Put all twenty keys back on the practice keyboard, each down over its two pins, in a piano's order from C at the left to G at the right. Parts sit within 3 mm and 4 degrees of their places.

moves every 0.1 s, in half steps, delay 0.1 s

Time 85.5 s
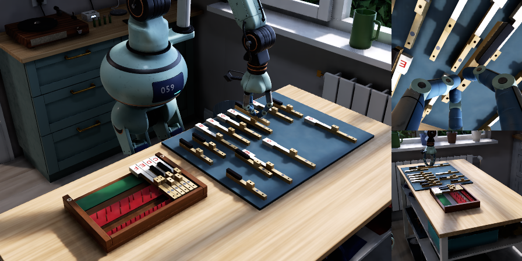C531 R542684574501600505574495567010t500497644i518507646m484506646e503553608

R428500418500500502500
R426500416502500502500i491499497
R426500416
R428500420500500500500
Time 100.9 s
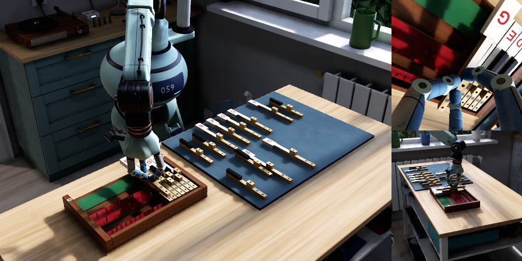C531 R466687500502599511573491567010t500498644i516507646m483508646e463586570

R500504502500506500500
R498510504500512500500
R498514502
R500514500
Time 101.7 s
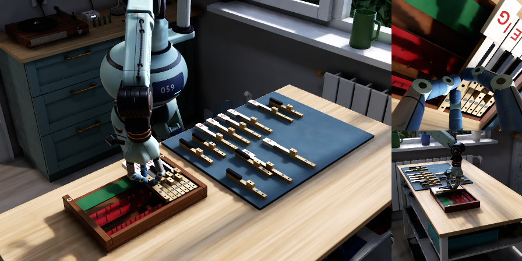C531 R466691500503599511577491564010t500498644i516507646m483508646e463588570

R500508500
R500508500500498498500
R500510500498496496500
R498514502496498496500
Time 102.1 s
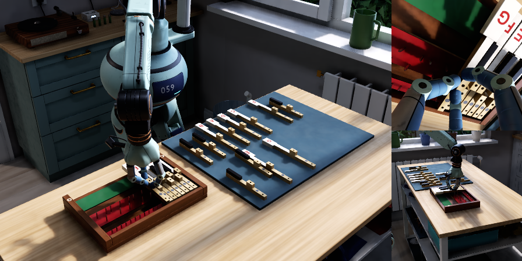C531 R466693500504599511576490565010t500498644i516507646m483508646e462589569

R498512504494502496500
R500508504494504496500
R500504502496504496500
hold
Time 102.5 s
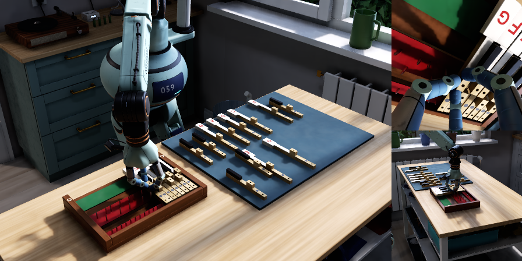C531 R466695501507599507577490563010t500498644i516507646m483507646e462588570

hold
hold
Ri496500499m504499499
Rt500501500i499500500m501500500
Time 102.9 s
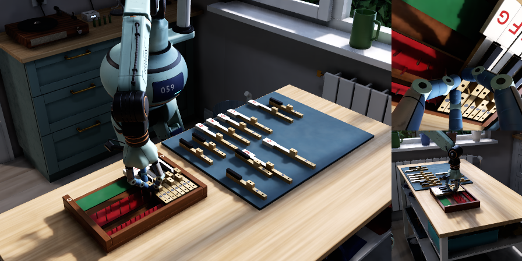C531 R466695500507599507577490563010t500498644i516507646m482507646e461588570

Rt500498500i502501500m498501500
Rt500495500i504502500m496502500
Rt500483501i508506500m492505500
Rt500483502i507506500m493506500
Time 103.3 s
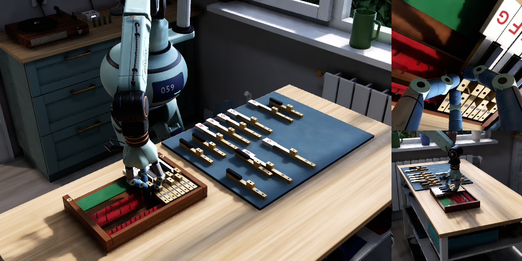C531 R466695500507599507577490563019t500492644i520509646m479509646e461588570

Rt500486502i502504500m495506500
Rt500488504i499502501m496507501
R500502500t500487504i498502501m497507501
R498500498t500485505i498503501m497508502
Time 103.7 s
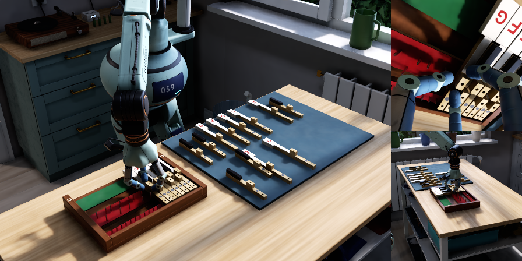C531 R466695500507599507577490563028t500485643i522510646m475511645e461587570

R498490498t500482505i500505501m495509502
R500476500t500480505m495510501
R515466515t500491502i501502500m495509501
R541458541t500503499i500499499
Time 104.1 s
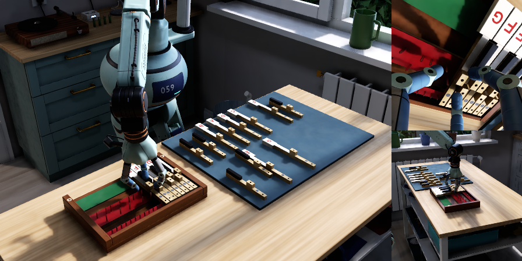C531 R467690501507599507577490563047t500467648i522515647m471520647e462583572

R561464563500498502500t500508498m503496500
R571480576500498502500i500498500m508492500
R574492580500498502500m508492499
R574498580
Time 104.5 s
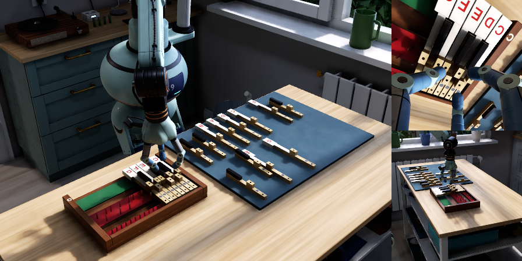C531 R479685515506600506577491564038t500474646i522513647m474516647e468571578

R574498578500500502500
R576500578498500502500m501499500
R578500580
R574498580500498500500
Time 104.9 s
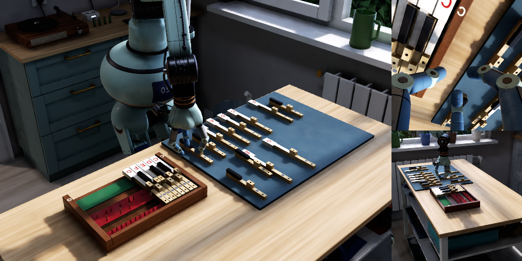C531 R498685534505600504576494564035t500475646i522512647m478513646e480559588

R574498580
R576500580500498500500
R576500580500498502500
R574500578
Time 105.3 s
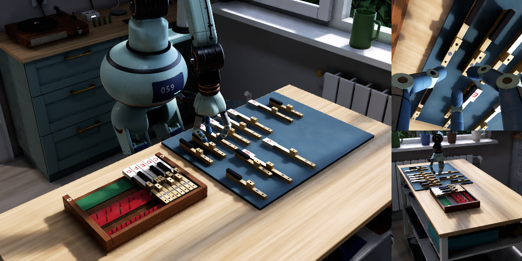C531 R513685549504600504576495565035t500475646i522512647m478513647e487555595

R576500580500500500500
R574500578500500500500
R574500578
R576500580500498502500
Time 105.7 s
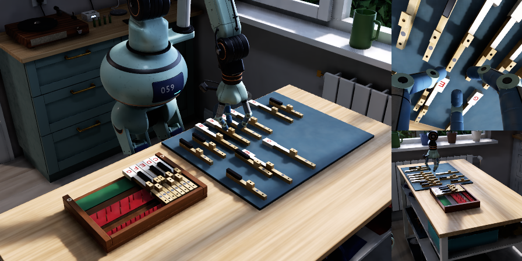C531 R531685569503600503576496565035t500475646i522512647m478513647e499552606

R574500578
R574500578498500500500
R574500578498500500500
R576500580
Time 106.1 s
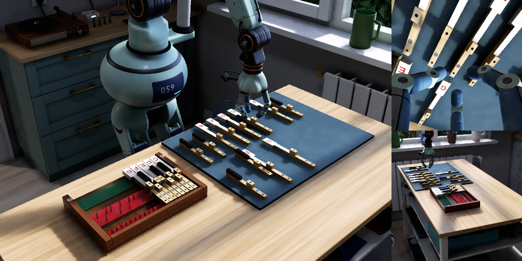C531 R546685584502600501575498566035t500475646i522512647m478513647e506551613

R574500578500498500500
R574500578
R576502580500498502500
R576504580498498502500
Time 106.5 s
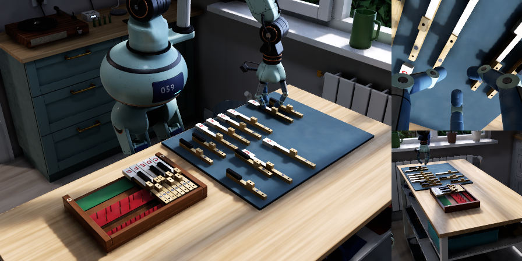C531 R565685603500600501574499567035t500475646i522512647m478513647e517553625

R575512576
R569524571
R552532556
R530534530
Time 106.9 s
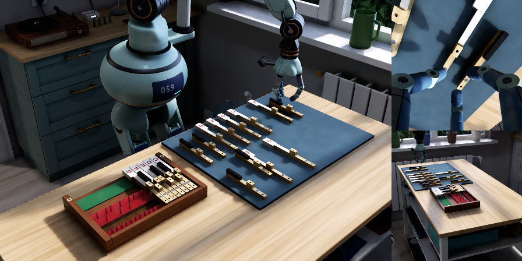C531 R578689617499600500574501567035t500475646i522512647m478513647e525558631

R511526511
R502512502
hold
R500500500500500500500
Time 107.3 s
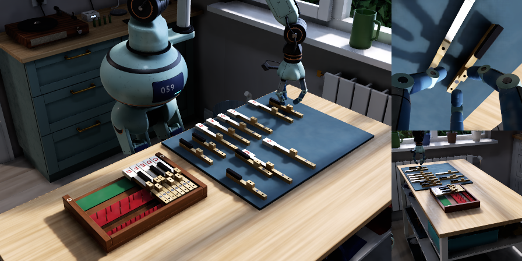C531 R581693620500600500574500567035t500475646i522512647m478513647e529562633

R500500500
hold
R500502500
R502508500
R502516500
R502522502500502500500
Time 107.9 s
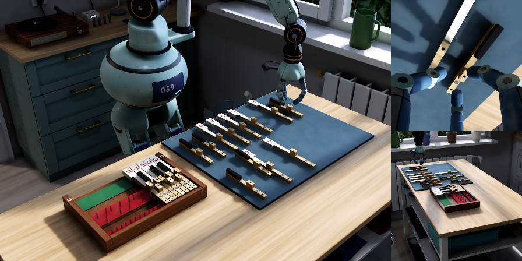C531 R581694620500600500574500567035t500475646i522512647m478513647e530564633

R502524502t500504500i495497500m504497500
R502524500
R500518500t500504500i495497500m504497500
R500510500t500504501i495497500m505498500
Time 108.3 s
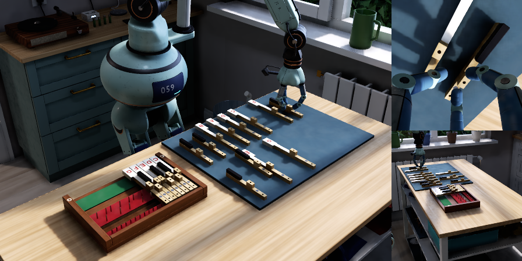C531 R581699620500600500575500566027t500478646i518510647m481511647e532567632

R500504500t500504501i499500500m505498500
Rt500505500m501500500
Rt500506499m500501499
R500502500t500506499
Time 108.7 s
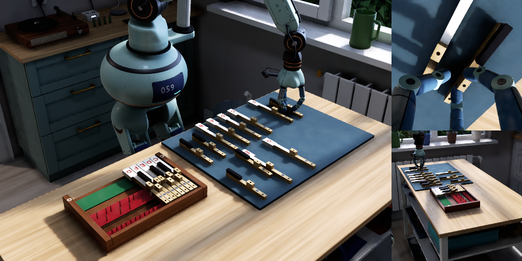C531 R581700620500600500575500566022t500483647i518510647m482510647e532567632

Rt500505500i499500499
Rt500504500
Rt500504500
Rt500505500
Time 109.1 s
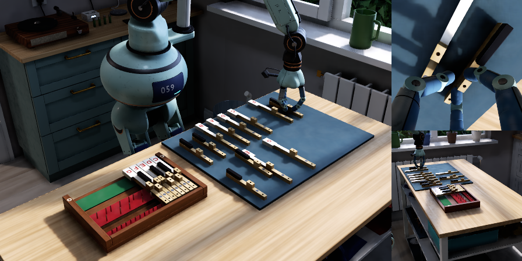C531 R581700620500600500575500566019t500489646i518510647m481510646e532567632

Rt500504500
Rt500504500
Rt500501499i496499499m503499499
Rt500503497i492496496m507496497
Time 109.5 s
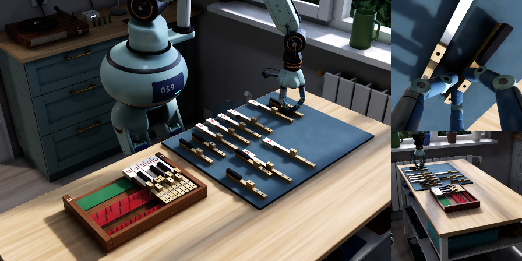C531 R581700620500600500575500566016t500494646i518510647m481510646e532567632

Rt500503497i491495496m508496496
Rt500504498i491496496m508496497
Rm508497497
Rt500501500
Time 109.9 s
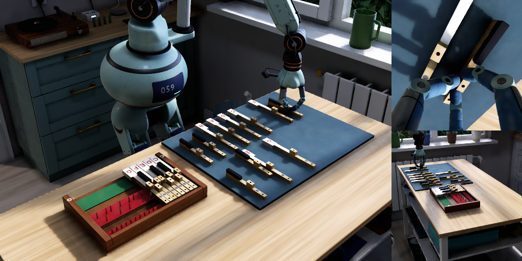C531 R581700620500600500575500566010t500497644i516506646m482508645e532567632

hold
hold
hold
R500498500
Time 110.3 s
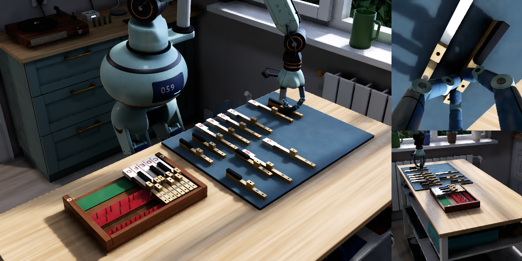C531 R581700620500600500575500566010t500497644i516506646m482508646e532567632

R500496500
R500486500
R500472500
R493450491
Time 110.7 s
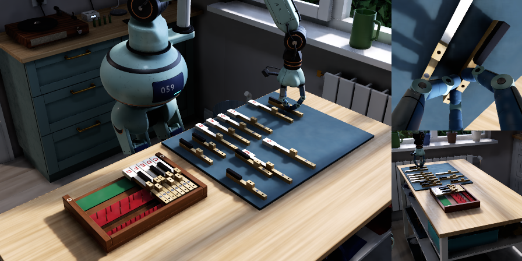C531 R581698620500600500575500566010t500497644i516506645m482508646e532566632

R480430478
R461436455m508499497
R443456436502500500500
R434478423504500500500
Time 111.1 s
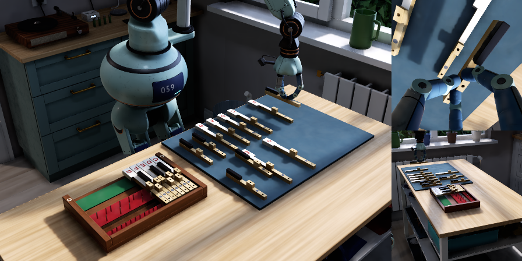C531 R575686613500600500575500566010t500497644i516506645m482508646e524557631

R430492419
R430498420502500500500i492498497
R428500420
R428500418502500502500
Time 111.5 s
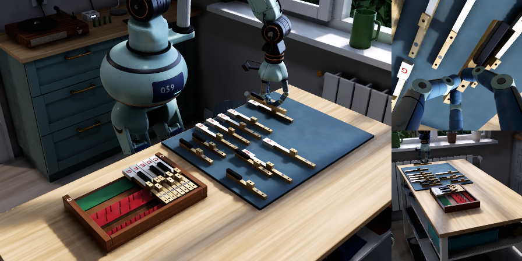C531 R558684594501600502575498566010t500497644i516506646m483508646e513552620

R428500420502500502500
R432500421
R432500421502500500500i492499497
R430500422
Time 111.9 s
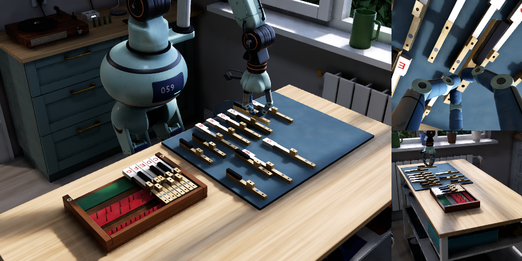C531 R544684578501600504575497566010t500497644i516506646m483508646e506552613

R428500420
R428500418500500500500
R430500420502500500500
R430500420
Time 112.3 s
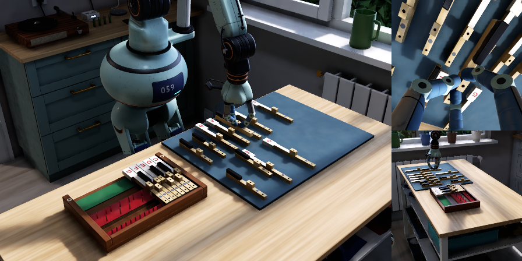C531 R526684559501600506575495566010t500497644i516506646m483508646e496554601

R432500421
R432500421502500500500
R430500420
R430500420
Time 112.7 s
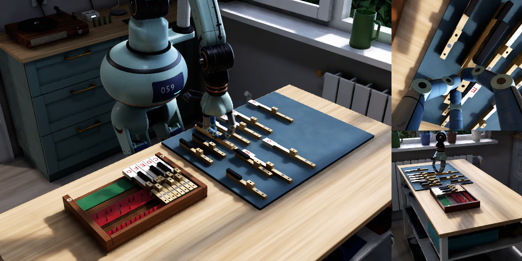C531 R513684543502600508575494566010t500497644i516506646m483508646e490557594

R430500420500500500500t500501499
R430500420502500500500
R430502420
R428502418
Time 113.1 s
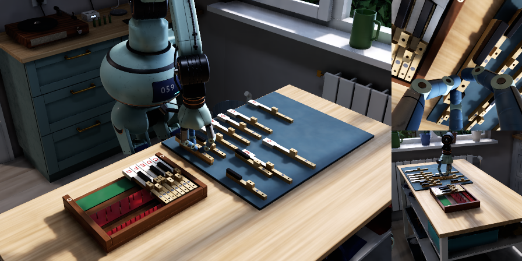C531 R496684524502600509574493566010t500498643i516506646m483508646e479566583

R428500418502500500500t500501500
R428500418
R432502421502500500500
R432504423
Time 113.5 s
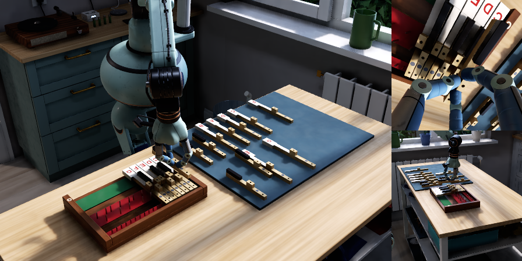C531 R480683506502599511574491566010t500498644i516506646m483508646e470578574

R433508425500500500500
R448512442
R469516464
R487512483
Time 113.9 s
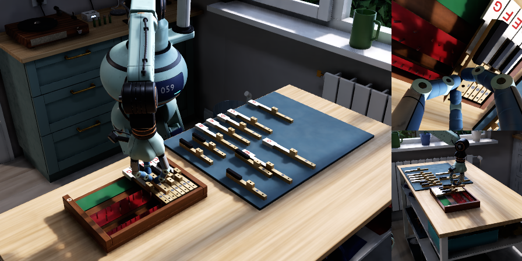C531 R469686494502599512574491566010t500498644i516506646m483508646e464594568

R494506494
Ri492500497
hold
hold
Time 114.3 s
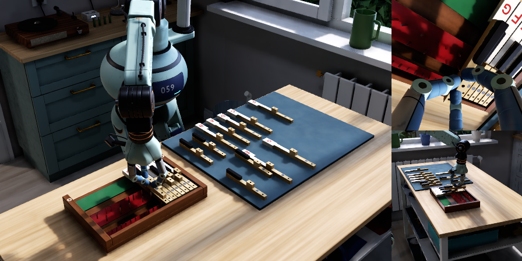C531 R468687493502599511574491566010t500498644i516507646m483508646e463595568

R498506500498506500500
R498510502498512498500i492499497
R498514502498510498500
R500514500
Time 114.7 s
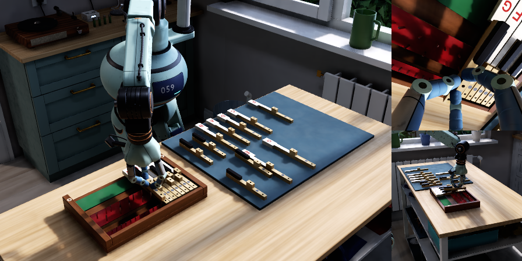C531 R468689493504599510578491562010t500498644i516507646m483508646e463595568

R500514500
R500512500
R500510500
R500508500
